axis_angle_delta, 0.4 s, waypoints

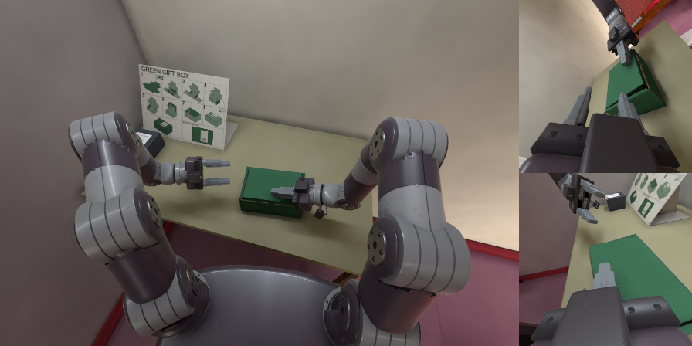R 396 -9 115, 20 91 -37, 98 -22 0, 0. L 425 156 164, 23 -96 -15, -52 1 -86, 51. Base. Head 6 53. Camera 16 7 719, 60 6 -80, 10 -100 0

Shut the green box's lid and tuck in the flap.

right position: -0.3 0.0 -1.0; rotation: -0.26 0.04 -0.97 0.3
left position: 1.0 4.7 -0.5; rotation: -0.67 0.67 0.32 18.2; gripper: 5.0
base: 0.0 0.0 0.0
